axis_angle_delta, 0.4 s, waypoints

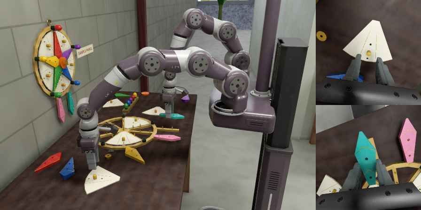R 369 -42 89, 0 -1 -100, -2 100 -1, 37. L 520 448 77, 1 -1 -100, -33 94 -1, 36. Base. Camera 7 1145 642, 31 -87 -37, -94 -33 -2

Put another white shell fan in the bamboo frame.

right position: 0.1 2.2 -2.8; rotation: 0.09 0.00 1.00 7.1; gripper: 3.4
left position: 0.1 0.3 -0.8; rotation: 0.57 -0.03 -0.82 1.7
base: 0.0 0.0 0.0
